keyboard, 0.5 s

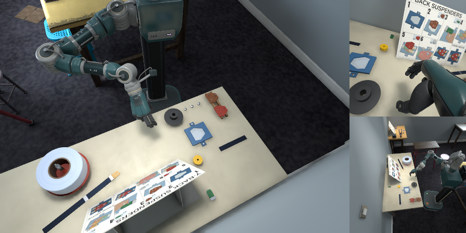R -70 841 481, 34 94 3, 17 -3 -99, 64, tips 15 7 124, 23 87 126, 7 87 126, -10 40 66, -21 39 59. Base. Camera 954, 3 87 50, 100 -4 0

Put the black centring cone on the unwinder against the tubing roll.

> d80 f28 w45 i3 q9 l2
